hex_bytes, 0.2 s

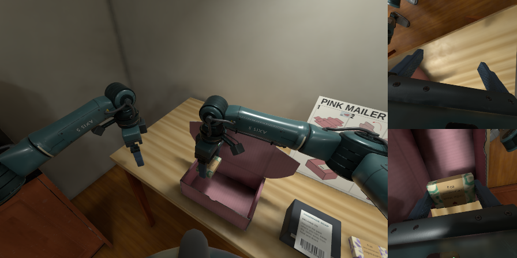R 51 444 347, 1 100 -1, -53 -1 -85, 80. L -192 431 399, 1 100 1, -35 0 94, 110. Base. Head 0 40. Camera 573, 0 65 76, 100 0 0

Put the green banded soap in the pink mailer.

7907F38708098077EE504800800800800800800000800800800800800
